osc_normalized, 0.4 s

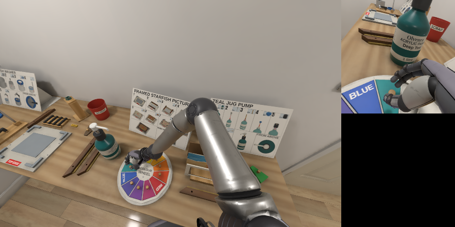R 432 105 57, -25 49 -84, 88 47 1, 21, tips 12 23 104, 20 56 105, 5 56 105, -8 33 55. Base. Camera 129 -26 696, 67 -21 -71, -30 -95 0

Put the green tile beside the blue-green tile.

[-0.091, -0.091, 0.266, 0.069, 0.013, -0.681, 0.48, 0.000, 0.000, 0.000, 0.000, 0.000, 0.000, 0.000, 0.000, 0.000, 0.000, 0.000, 0.000, 0.000, 0.000, 0.000]
